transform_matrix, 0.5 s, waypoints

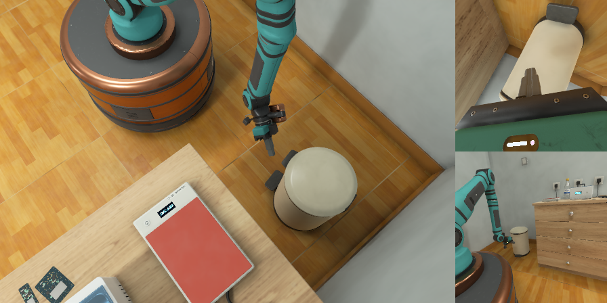R 707 113 268, 75 -24 -62, -20 81 -56, 0. Camera 973 -307 1491, -29 22 -93, 63 78 -1
matrix: -0.635 -0.196 0.747 0.707 -0.537 0.808 -0.244 0.113 -0.556 -0.556 -0.618 0.268; gripper: 0.000

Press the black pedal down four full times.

matrix: -0.613 -0.170 0.772 0.736 -0.524 0.818 -0.236 0.119 -0.591 -0.550 -0.590 0.117
